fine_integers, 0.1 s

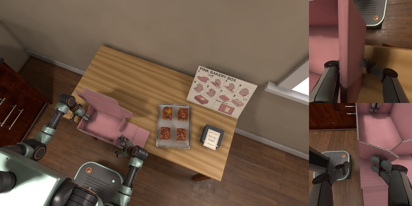R 366 -163 849, 6 67 -74, 100 -2 5, 49, tips 0 -34 146, 12 32 146, -12 33 147. L 448 123 825, -10 -29 -95, -2 96 -29, 3, tips 0 9 142, 12 -11 145, -12 -11 145. Base. Camera 213 -458 2208, 35 14 -93, 38 -93 1
36569,-16305,84884,-18152,-18095,-7544,4941,0,-3409,14561,1152,3196,14643,-1151,3287,14693,44816,12286,82479,84,-30121,4416,315,0,909,14203,1152,-1125,14469,-1151,-1106,14489,0,0,0

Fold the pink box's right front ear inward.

37663,-12975,85895,-18155,-18107,-7555,5051,0,-3430,14563,1152,3340,14660,-1152,3305,14690,44555,12289,81714,69,-30053,4379,0,0,-1155,13093,1152,672,13662,-1151,692,13694,8,9,3
